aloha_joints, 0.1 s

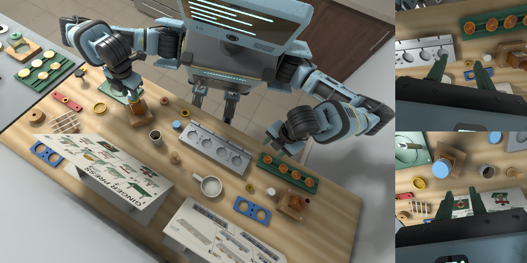R joints 151 72 -85 127 -60 110 -102, 343 -324 244, 0 0 -100, 29 96 0, 33. L joints 136 52 -82 119 109 -103 31, 415 222 196, 0 0 -100, 65 76 0, 54. Torso joints 370. Base. Camera 752 -49 888, -45 -1 -89, -19 98 8
[2.371, 0.899, -1.433, 2.084, 1.909, -1.789, 0.533, 0.49, 2.628, 1.254, -1.485, 2.214, -1.049, 1.927, -1.780, 0.30, 0.370, 0.000, 0.000, 0.000]

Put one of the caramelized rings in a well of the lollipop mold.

[2.305, 1.016, -1.463, 2.066, 1.808, -1.776, 0.123, 0.49, 2.566, 1.403, -1.528, 2.203, -1.183, 1.924, -1.867, 0.14, 0.368, 0.000, 0.000, 0.000]
